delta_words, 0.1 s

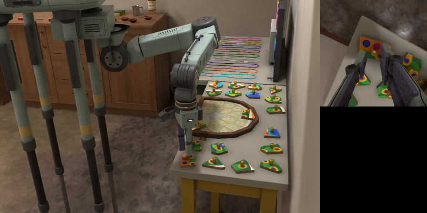R 53 651 1020, 0 100 0, -20 0 98, 24. Base. Camera 707, -2 44 90, 100 5 0

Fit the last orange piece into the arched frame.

R down 7 away 1 tipaway 0
